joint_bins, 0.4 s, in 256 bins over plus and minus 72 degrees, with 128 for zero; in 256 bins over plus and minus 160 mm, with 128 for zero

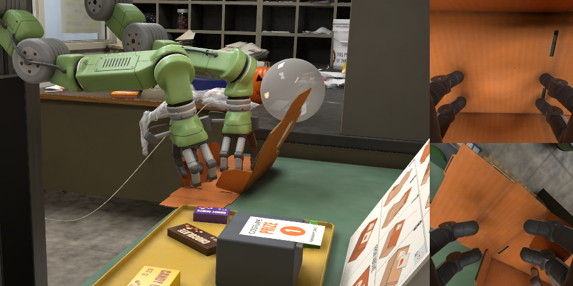R joints -1 -2 34 64 42 -104 -96, 546 -147 36, 18 17 -97, -64 76 2, 48, tips 18 -32 131, 18 32 130, -18 29 130, -18 -32 131. L joints -17 25 18 45 30 -100 -44, 586 45 18, 6 -1 -100, 4 100 -1, 92, tips 18 54 147, 18 -54 147, -18 -54 146, -18 54 147. Torso joints 768. Base. Camera 935 -1198 369, -31 93 -22, 95 32 3

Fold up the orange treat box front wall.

131 125 138 132 137 111 129 97 128 128 128 128 128 128 128 129 128 128 128 128 128 128 128 128 128 128 128 191 128 128 128 128 128 128 128 128 128 128 128 128 128 128 128 128
